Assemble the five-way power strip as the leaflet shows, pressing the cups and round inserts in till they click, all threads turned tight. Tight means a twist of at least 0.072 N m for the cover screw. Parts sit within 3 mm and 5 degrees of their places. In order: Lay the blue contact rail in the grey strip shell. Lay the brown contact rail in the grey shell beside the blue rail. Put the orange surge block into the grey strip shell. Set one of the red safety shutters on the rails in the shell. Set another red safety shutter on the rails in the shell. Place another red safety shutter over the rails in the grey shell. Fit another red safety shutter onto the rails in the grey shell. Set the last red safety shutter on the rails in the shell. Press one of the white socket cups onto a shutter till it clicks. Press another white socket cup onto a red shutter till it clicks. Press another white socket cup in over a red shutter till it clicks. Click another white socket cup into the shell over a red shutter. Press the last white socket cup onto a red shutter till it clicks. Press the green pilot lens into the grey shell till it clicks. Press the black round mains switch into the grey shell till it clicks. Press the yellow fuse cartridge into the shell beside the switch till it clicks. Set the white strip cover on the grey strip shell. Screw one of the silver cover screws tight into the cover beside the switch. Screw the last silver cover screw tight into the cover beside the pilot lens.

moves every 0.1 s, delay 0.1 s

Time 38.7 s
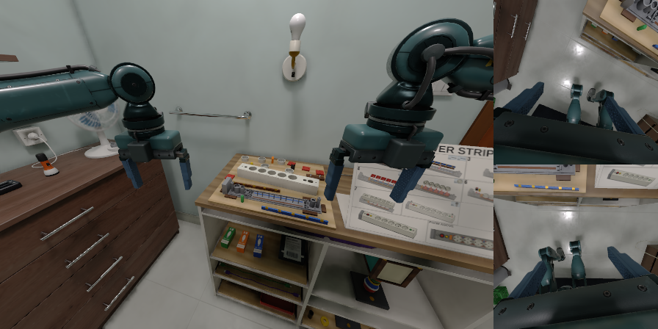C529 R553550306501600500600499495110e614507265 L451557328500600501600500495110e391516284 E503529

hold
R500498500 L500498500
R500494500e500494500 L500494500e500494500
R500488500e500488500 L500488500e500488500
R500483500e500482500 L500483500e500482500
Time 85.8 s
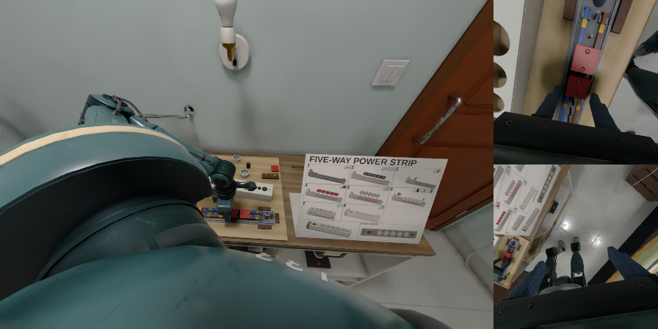C545 R594543248500600499568499427110e609501176 L483639328500600500495500400052e419546336 E547545

L468485516500475500500
L462491519500470500500
L460495520500468500500e476476475
L460498520500468500500
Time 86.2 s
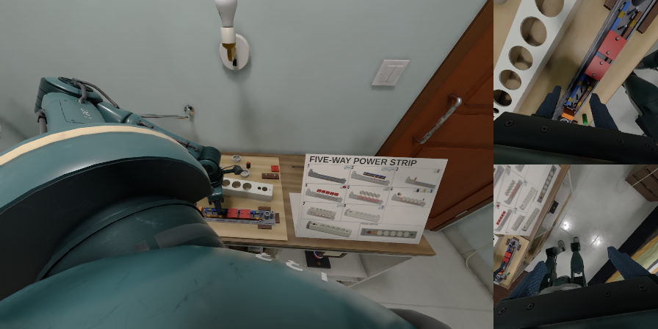C545 R594543248500600499568499427110e609501176 L472632334500600501527500404052e410535328 E547545

L461499520500468499500
L459500519500468500500
L459501520500469500500
L459503520500468500500
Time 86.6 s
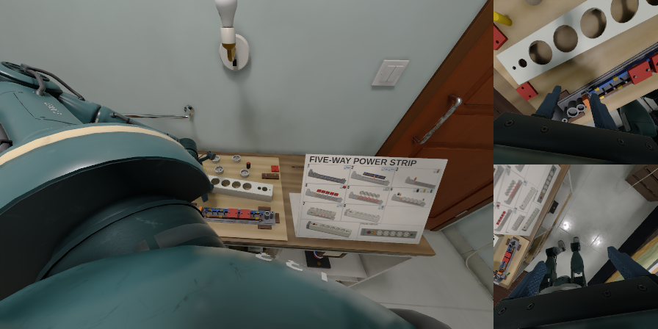C545 R594544248500600499568499427110e609501176 L455632342501600500569500427052e403527319 E547545

L461504520500469500500
L463505519500470501500
L466506517500473501500e496501494
L474509512500480500500e498504498
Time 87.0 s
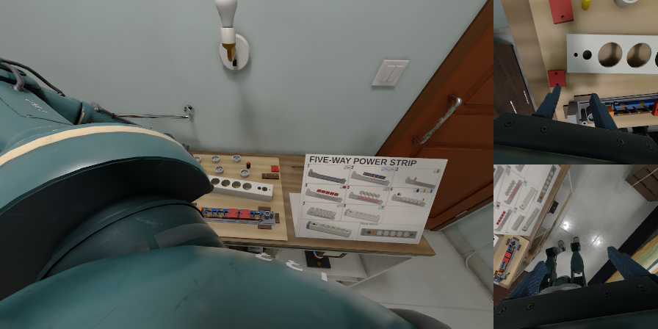C545 R594544248500600499568499427110e609501176 L438633351501600500594500466052e400523315 E547545

L483509508500487500500
L492505504500494500500
L498501501500498500500
hold
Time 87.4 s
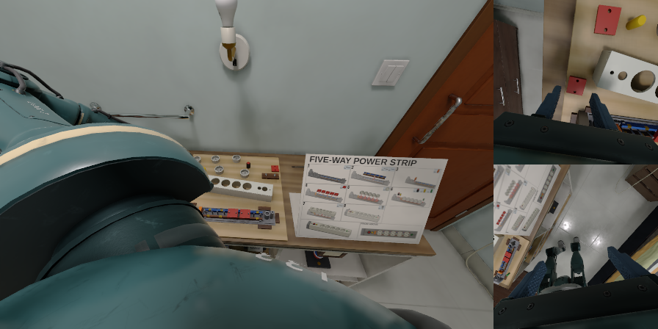C545 R594543248500600499568499427110e609501176 L429636355501600500599499487052e400525314 E547545

hold
L501511500
L501521501
L501523501
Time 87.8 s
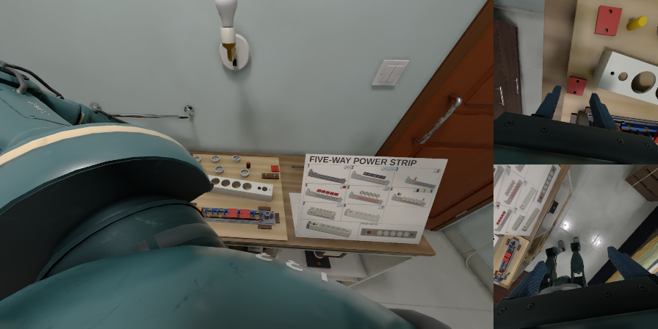C545 R594543249500600499568499427110e609501177 L430638355501600500599499488052e400525315 E547545

L500518500
L500511499
L500505500
L500502500
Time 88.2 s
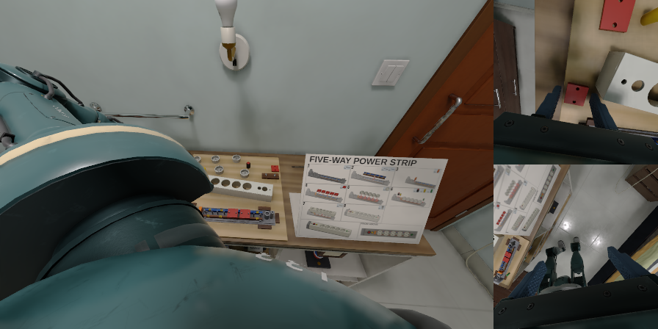C545 R594543248500600499568499427110e609501176 L430646355501600500599499488052e403529320 E547545

hold
hold
L500500500500500500460
L500500500500500500460
L500500500500500500460
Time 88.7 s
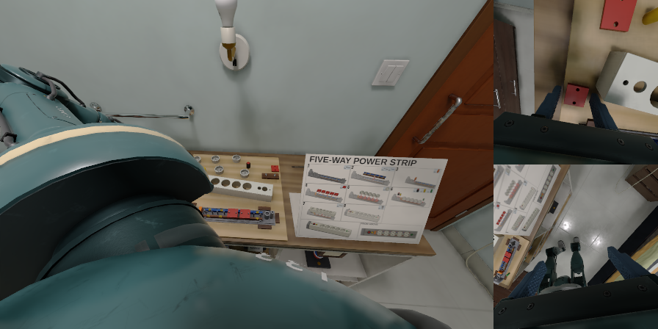C545 R594543248500600499568499427110e609501176 L430646355501600500599499488051e403529320 E547545

L500500500500500500460
L500500500500500500464
hold
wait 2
L503489498500503500500
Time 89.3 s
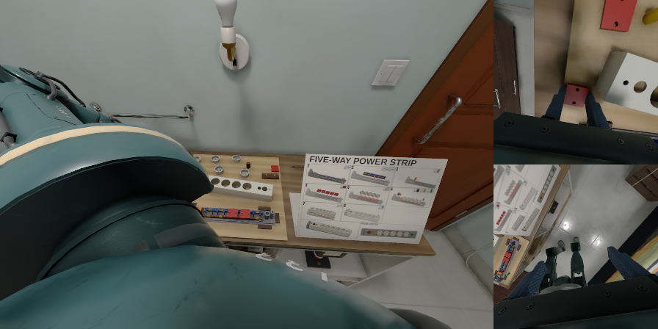C545 R594543248500600499568499427110e609501176 L430646355501600500599499488035e403529320 E547545

L507478495500508500500
L515475489500519500500
L523478483500529500500
L528483480500534500500
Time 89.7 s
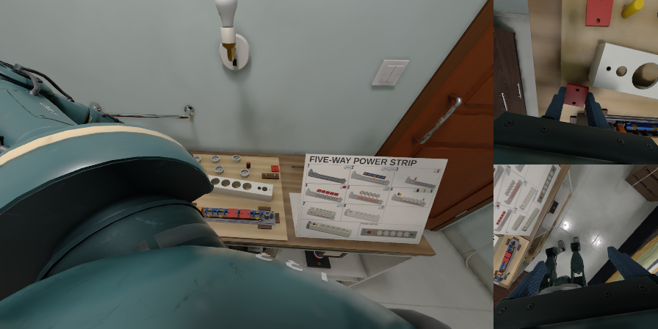C545 R594543249500600499568499427110e609501177 L433639352501600500597499474035e401526317 E547545

L529488478500536500500e498498497
L530492478500537500500
L530494478500538500500
L530497477500538500500
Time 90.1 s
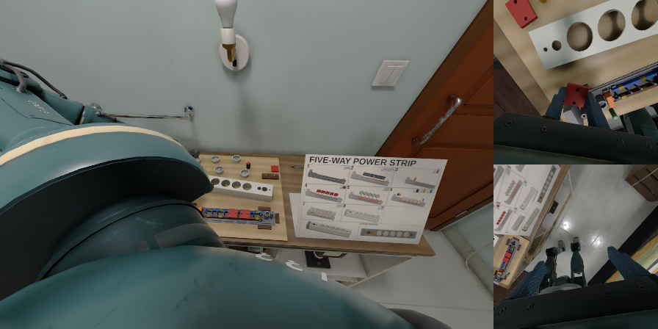C545 R594544249500600499568499427110e609501176 L445634343501600501570500429035e401524315 E547545

L530499477500538500500
L529503478499536500500
L526507481499532500500
L520511485500525500500
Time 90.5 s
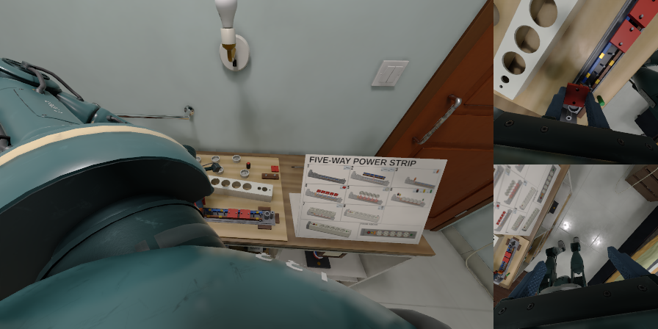C545 R594544248500600499568499427110e609501176 L458633334500600500521500402035e404527321 E547545

L513513490500516500500
L506510495500508500500
hold
L500501500
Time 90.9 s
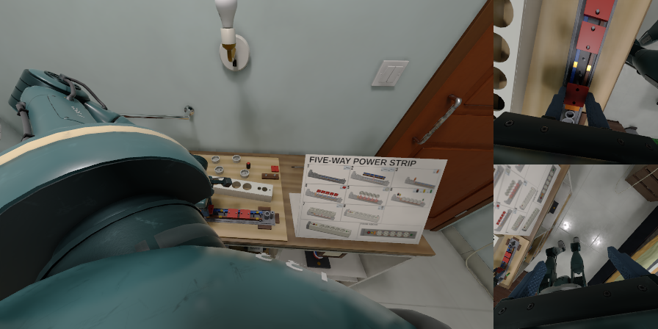C545 R594544248500600499568499427110e609501176 L464638329500600500494500400035e408533326 E547545

hold
hold
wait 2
L500502500
L500504500
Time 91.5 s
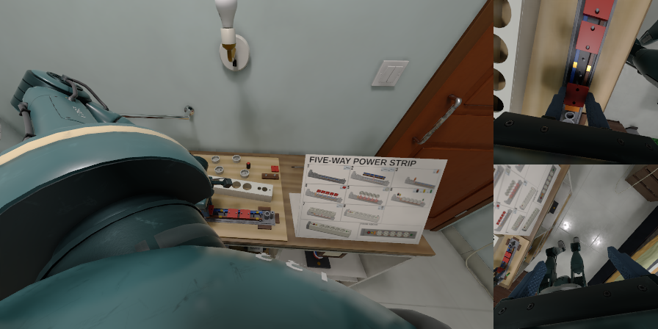C545 R594544248500600499568499427110e609501176 L464638329500600500494500400035e408533327 E547545

L500505500
L500505500
L500505500
L500506500
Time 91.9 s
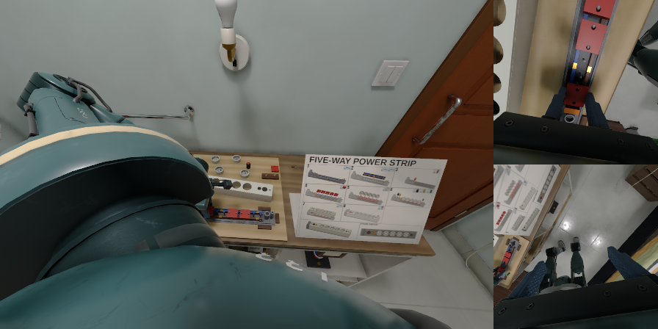C545 R594544248500600499568499427110e609501176 L464640329500600500494500400035e409534327 E547545

L500506500
L500504500
hold
hold
